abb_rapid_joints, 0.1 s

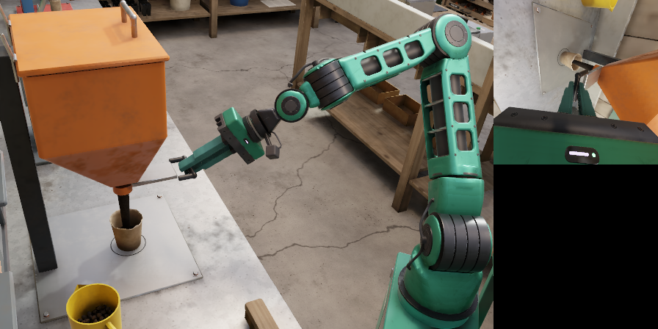R joints -108 -43 -72 125 31 1 49, 858 50 189, 72 40 -57, 41 42 81, 11. Camera 436 874 838, 27 -78 -57, -93 -36 6
MoveAbsJ [-108.3,-43.4,-71.8,125.4,31.2,0.9,48.7], vmax, fine, tool0;
g_MoveTo 11.4;

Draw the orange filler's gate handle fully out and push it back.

MoveAbsJ [-107.5,-43.4,-71.2,125.7,31.3,1.3,48.5], vmax, fine, tool0;
g_MoveTo 0.2;
